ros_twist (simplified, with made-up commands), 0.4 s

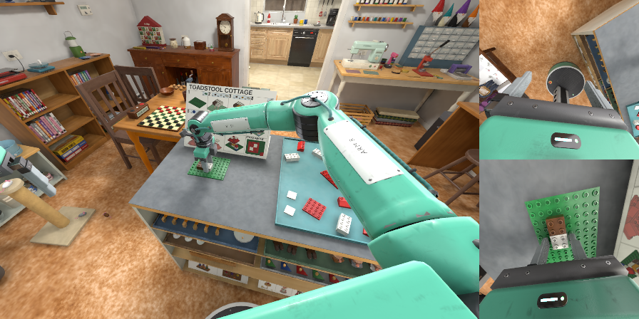R 685 0 27, 0 0 -100, 91 -42 0, 43. L 416 380 264, -1 0 -100, 39 -92 0, 110. Base. Camera 136 -16 561, 71 -16 -68, -22 -98 0

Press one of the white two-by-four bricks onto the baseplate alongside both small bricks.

right_twist: {linear: {x: 0.000, y: -0.001, z: 0.028}, angular: {x: 0.00, y: 0.00, z: 0.00}}
right_gripper: {position: 0.043}
left_twist: {linear: {x: -0.001, y: 0.000, z: 0.000}, angular: {x: 0.00, y: 0.00, z: 0.00}}
left_gripper: {position: 0.110}
cmd_vel: {linear: {x: 0.000, y: 0.000}, angular: {z: 0.000}}
